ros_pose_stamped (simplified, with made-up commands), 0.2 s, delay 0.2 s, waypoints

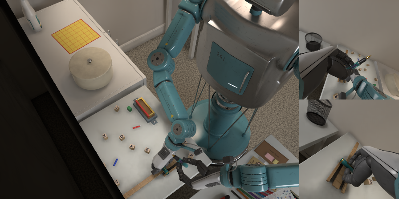R 583 70 4, 0 0 -100, 100 -10 0, 6, tips 18 31 106, 19 60 108, 7 44 72. L 566 147 195, -11 -94 -33, -87 -7 49, 8, tips 12 -40 122, 25 -61 126, 7 -64 126. Base. Camera 833 294 1020, -36 -41 -84, -73 68 -2
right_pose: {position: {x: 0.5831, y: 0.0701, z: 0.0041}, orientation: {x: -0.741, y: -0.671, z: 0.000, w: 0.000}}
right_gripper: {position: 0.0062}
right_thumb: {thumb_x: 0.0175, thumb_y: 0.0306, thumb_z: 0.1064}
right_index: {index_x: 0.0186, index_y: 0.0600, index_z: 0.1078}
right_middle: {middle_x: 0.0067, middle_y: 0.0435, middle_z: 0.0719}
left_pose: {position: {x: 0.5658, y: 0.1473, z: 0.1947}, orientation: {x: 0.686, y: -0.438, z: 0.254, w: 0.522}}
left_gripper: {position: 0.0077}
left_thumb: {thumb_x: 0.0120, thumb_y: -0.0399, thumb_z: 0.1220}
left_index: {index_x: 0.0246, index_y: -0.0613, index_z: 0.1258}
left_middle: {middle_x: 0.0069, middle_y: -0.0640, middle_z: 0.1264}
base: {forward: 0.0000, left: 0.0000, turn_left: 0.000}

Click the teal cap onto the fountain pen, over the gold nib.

right_pose: {position: {x: 0.5833, y: 0.0706, z: 0.0145}, orientation: {x: -0.741, y: -0.671, z: 0.000, w: 0.000}}
right_gripper: {position: 0.0000}
right_thumb: {thumb_x: 0.0177, thumb_y: 0.0360, thumb_z: 0.1044}
right_index: {index_x: 0.0189, index_y: 0.0535, index_z: 0.1053}
right_middle: {middle_x: 0.0067, middle_y: 0.0435, middle_z: 0.0680}
left_pose: {position: {x: 0.5662, y: 0.1475, z: 0.1945}, orientation: {x: 0.684, y: -0.439, z: 0.257, w: 0.522}}
left_gripper: {position: 0.0000}
left_thumb: {thumb_x: 0.0147, thumb_y: -0.0619, thumb_z: 0.1116}
left_index: {index_x: 0.0223, index_y: -0.0495, index_z: 0.1218}
left_middle: {middle_x: 0.0058, middle_y: -0.0492, middle_z: 0.1200}
base: {forward: -0.0003, left: -0.0006, turn_left: 0.000}
